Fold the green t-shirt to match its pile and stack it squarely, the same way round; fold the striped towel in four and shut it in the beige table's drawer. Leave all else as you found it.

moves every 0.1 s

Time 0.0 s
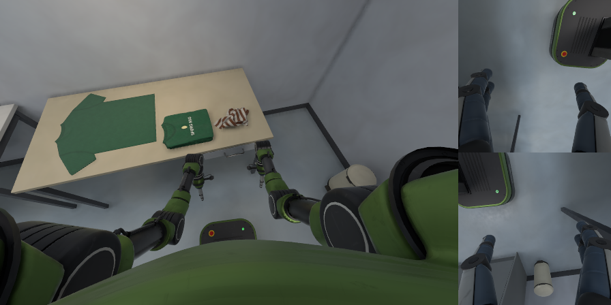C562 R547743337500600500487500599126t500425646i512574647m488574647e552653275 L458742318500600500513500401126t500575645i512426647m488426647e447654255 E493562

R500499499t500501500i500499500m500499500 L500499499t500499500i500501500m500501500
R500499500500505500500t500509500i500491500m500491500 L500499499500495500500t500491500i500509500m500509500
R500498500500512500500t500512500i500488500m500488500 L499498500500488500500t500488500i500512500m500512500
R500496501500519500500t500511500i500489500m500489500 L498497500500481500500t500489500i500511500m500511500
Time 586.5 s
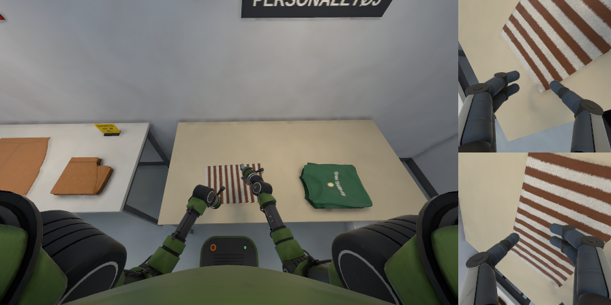C558 R523724352486589543546545423049t500466646i512532647m488532647e558658234 L476729320483586548569545444049t500534646i512468647m488468647e438656226 E500557

R484495521496485493500i500502500m500502500 L513490506497487494500m500498500
R484494520496485493500t500498500i500503500m500503500 L513490505496487494500t500502500i500497500m500497500
R485495519495485494500t500498500i500502500 L514490504496488494500t500502500m500498500
R486494518495485494500t500498500i500502500m500503500 L514489504496488494500t500503500i500498500m500498500
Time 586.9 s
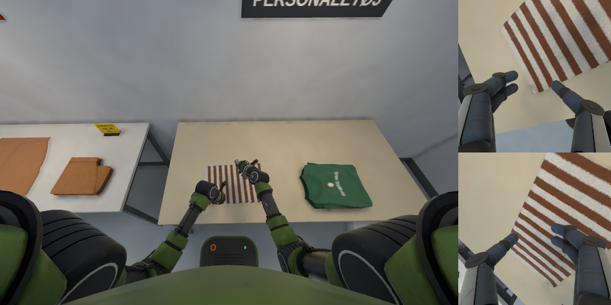C558 R517723359487592537562537430053t500464646i512535647m488535647e555658244 L481725322483589542580538453053t500536646i512465647m488465647e440657230 E500557

R487495517495484493500t500498500i500502500m500502500 L515489503495488494500t500502500
R488494517496484493500t500498500i500502500m500502500 L515489503495488494500t500502500i500498500m500498500
R489494516495484493500t500498500i500502500 L515489502495488494500m500498500
R489493516495485494500t500498500i500502500m500502500 L515489501495488494500t500502500i500498500m500497500
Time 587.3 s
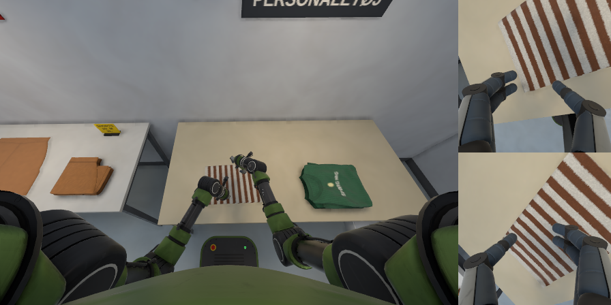C558 R513722365488595530576528441057t500462646i512536647m488537647e553657255 L486722323483592534588530463057t500538646i512463647m488464647e441657233 E500557

R490493515495485494500t500498500i500502500 L516488501495488494500i500498500
R491493514495485494500t500498500i500502500m500502500 L516488501495489494500t500502500i500498500m500498500
R492492513495485494500i500502500 L516488500494489494500i500498500
R493490512495485494500t500498500i500502500m500502500 L516488500494490494500t500502500i500498500m500498500
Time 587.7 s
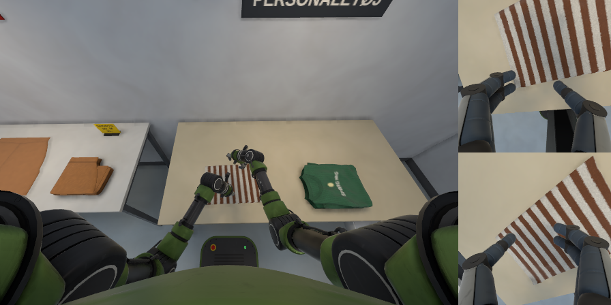C558 R510720369491597522587519454061t500460646i512538647m488538647e550655266 L491719323486595527594522473061t500540646i512462647m488462647e443658236 E500557

R493489511495485495500i500502500m500502500 L517488500494490494500
R494489511495485495500t500498500i500502500m500503500 L516488499494490495500t500502500i500498500m500497500
R495488510494485495500i500502500m500502500 L516488499494490495500t500502500m500498500
R496488510494486495500t500498500i500502500m500502500 L517487498494491495500t500502500i500498500m500498500
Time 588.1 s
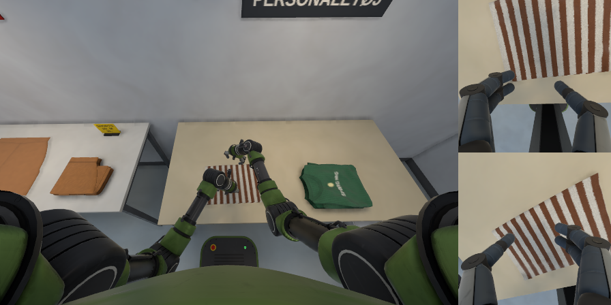C558 R508717373493599515594511469065t500458646i512540646m488541647e548651276 L497715323489598518598514483065t500542646i512460647m488459647e444658240 E500557

R496487509494486496500 L516487498494491495500i500498500
R496486508495486497500t500498500i500502500m500502500 L516487498494492495500t500502500i500498500m500498500
R497485507495486497500 L515487498494492495500
R498485506495487497500t500498500i500502500m500502500 L515487498494492495500t500502500i500498500m500498500
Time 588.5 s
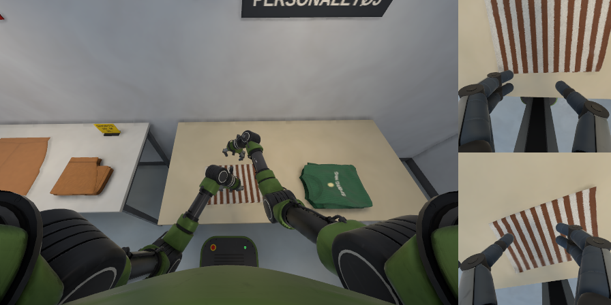C558 R507712376496600508599505484068t500457646i512542646m488542647e546647285 L502711323493599511599508492068t500543646i512458647m488458647e446658243 E500557

R499484506495488497500 L515488497494493495500
R499484505496488497500t500498500i500502500m500502500 L515488497494493495500t500502500i500498500m500498500
R499484505496488497500 L514488497495494495500t500501500
R499485503496489498500m500501500 L512489497495494496500m500499500
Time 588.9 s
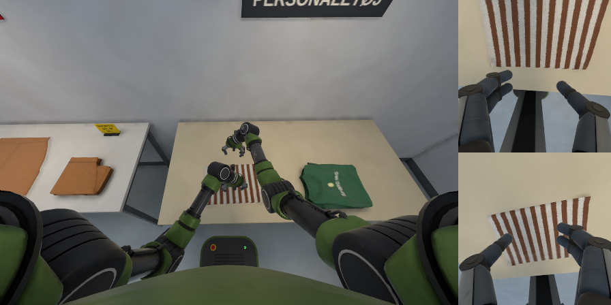C558 R507708378499600503600501498072t500455646i512544646m488544647e544643292 L507707322498600503600502500072t500545646i512456647m488456647e447658245 E500557

R499489502 L508492498
hold
hold
hold
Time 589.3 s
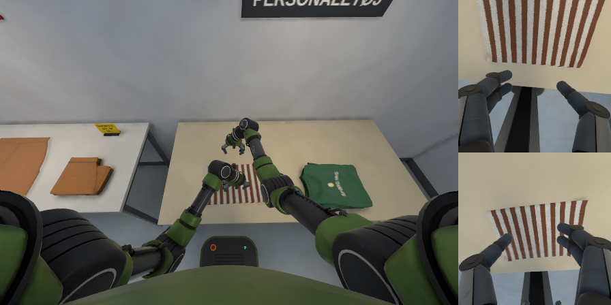C558 R506705378500600500600500504072t500455646i512544646m488544647e544641295 L509705322500600500600500504072t500545646i512456647m488456647e448658246 E500557

hold
hold
L500500499
R500499499
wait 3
R500502498e499502502 L500503499e501503501
R500508498e499508502 L500508499e501509501
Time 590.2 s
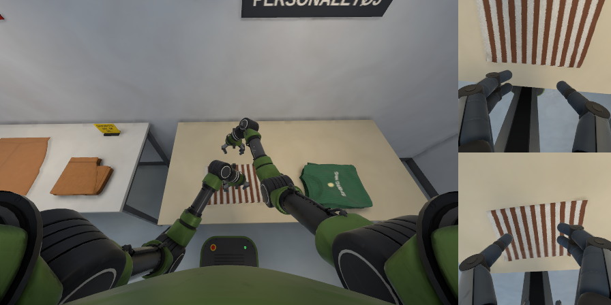C558 R506705379500600500600500504072t500455646i512544646m488544647e544640295 L509705322500600501600500504072t500545646i512456647m488456647e448658246 E500557

R500516498e499515502 L500516499e501517501
R500523499e499521502 L500523499e501523501
R500529499e499524503 L500529499e501526501
R500531499e499525503 L500532499e500527501
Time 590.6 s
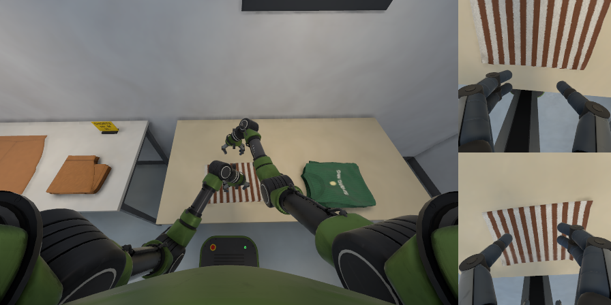C558 R506706378500600500600500504072t500455646i512544646m488544647e544639295 L509706322500600501600500504072t500545646i512456647m488456647e448657246 E500557

R500530499e499525503 L500531499e500527501
R500528499e499525502 L500528499e501527501
R500525499e499525502 L500525498e501527501
R500525499e499525502 L500525498e501527501
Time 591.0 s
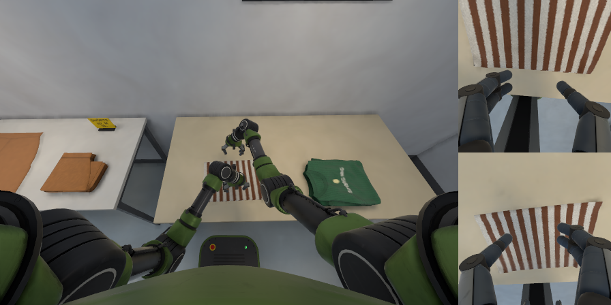C558 R506707379500600500600500504072t500455646i512544646m488544647e544639295 L509707322500600501600500504072t500545646i512456647m488456647e448657246 E500557

R500525499e499525502 L500526499e501527501
R500525499e499525502 L500526499e501527502
R500525499e500525502 L500526499e501527502
R500525499e500525502 L500526499e501527501
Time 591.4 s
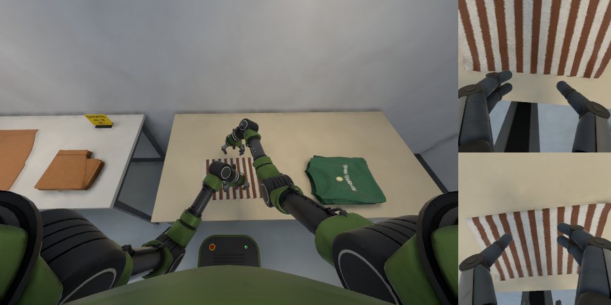C558 R506707379500600500600500504072t500455646i512544646m488544647e544639295 L509707322500600500600500504072t500545646i512456647m488456647e448657246 E500557

R500526499e500526502 L500526499e501527501
R500526498e500526502 L500526499e501527501
R500526498e500526502 L500526499e501527501
R500525499e500525502 L500525499e501527501
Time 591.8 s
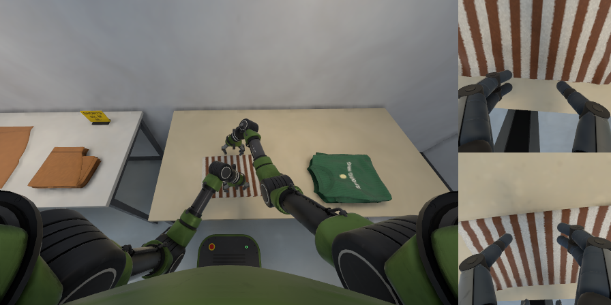C558 R506707378500600500600500504072t500455646i512544646m488544647e544639295 L509707322500600501600500504072t500545646i512456647m488456647e448657246 E500557

R500525499e499525502 L500525499e501527501
R500523499e500525502 L500524499e501527502
R500519499e500526501 L500520499e501527502
R500513499e500519501 L500513499e501520502
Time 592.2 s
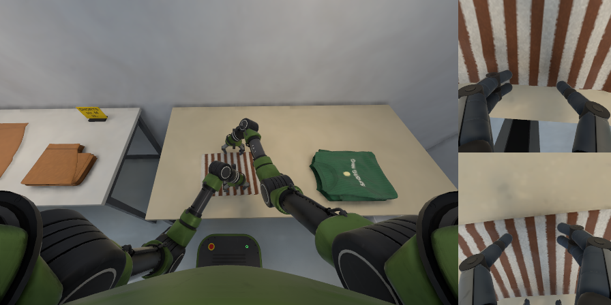C558 R506706379500600500600500504072t500455646i512544646m488544647e544639295 L509706322500600500600500504072t500545646i512456647m488456647e448657246 E500557

hold
hold
hold
R500502498 L501502500
R500504498500500499500 L501505501
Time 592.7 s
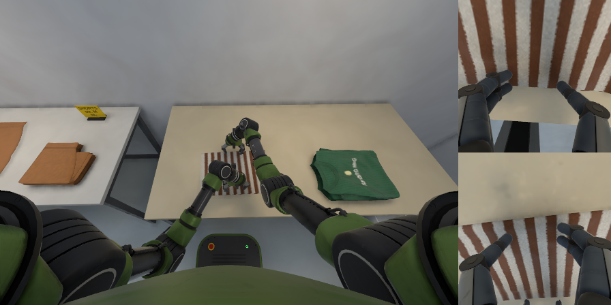C558 R506705379500600500600500504072t500455646i512544646m488544647e544641295 L509705322500600501600500504072t500545646i512456647m488456647e448658246 E500557

R501506498 L501506502
R500506499 L501507502499499500500
R500506499500499500500 L501507502
R500506498 L501506502
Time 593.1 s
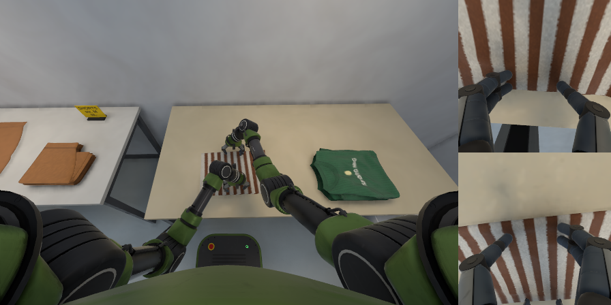C558 R506707378500600500600500504072t500455646i512544646m488544647e543640295 L510707323500600500600500504072t500545646i512456647m488456647e449658247 E500557

L501504501
hold
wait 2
L500500499
R500501499 L500501499
